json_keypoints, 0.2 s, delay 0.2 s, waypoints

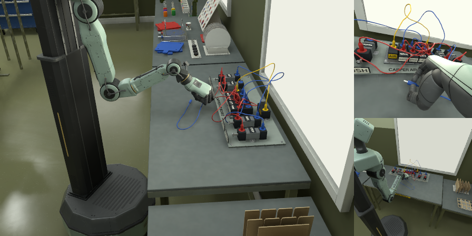R 550 232 29, 1 32 -95, 100 -3 0, 0, tips 22 41 129, 24 67 131, 8 53 80, -13 50 71. Base. Camera 1142 -1300 906, -38 77 -51, 91 42 -4
{"arm": {"points": [548.8, 193.4, 142.2, 540.0, 232.5, 28.7, 560.0, 231.9, 28.7], "thumb": [22.0, 40.9, 128.5], "index": [24.5, 67.3, 131.1], "middle": [7.9, 52.6, 79.8], "ring": [-13.4, 49.8, 71.0]}, "base": [0.0, 0.0, 0.000]}

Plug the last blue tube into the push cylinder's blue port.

{"arm": {"points": [548.8, 193.8, 142.0, 539.8, 232.2, 28.2, 560.1, 231.9, 28.3], "thumb": [22.3, 43.3, 127.7], "index": [24.7, 65.0, 130.1], "middle": [7.8, 51.9, 79.9], "ring": [-13.3, 49.5, 71.3]}}
